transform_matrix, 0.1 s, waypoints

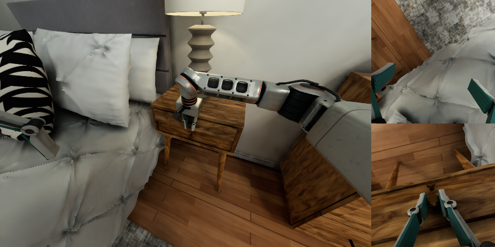R 816 -240 35, 21 -12 -97, 70 71 6, 24. L 583 208 269, 0 0 -100, 0 100 0, 144. Camera 366 -33 450, 72 -30 -62, -38 -92 0
right matrix: -0.679 0.703 0.209 0.816 0.696 0.708 -0.121 -0.240 -0.233 0.063 -0.970 0.035; gripper: 0.024
left matrix: -1.000 -0.002 -0.002 0.583 -0.002 1.000 0.001 0.208 0.002 0.001 -1.000 0.269; gripper: 0.144

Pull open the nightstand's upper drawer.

right matrix: -0.681 0.706 0.197 0.720 0.698 0.706 -0.117 -0.158 -0.222 0.057 -0.973 0.035; gripper: 0.000
left matrix: -1.000 -0.002 0.000 0.583 -0.002 1.000 0.000 0.207 0.000 0.000 -1.000 0.269
